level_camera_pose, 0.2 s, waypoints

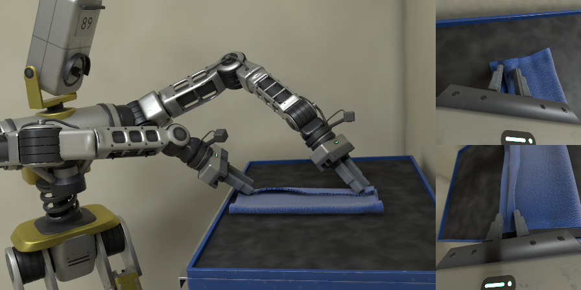R 35 374 1153, 77 64 11, -7 24 -97, 24. L 286 376 1089, 53 74 -40, -60 0 -80, 24. Camera 1364, -2 23 97, 100 10 0
R509593538577564511493524403024 L571594522553574460440500420024

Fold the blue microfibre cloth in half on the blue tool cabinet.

R509593538576564511493524403024
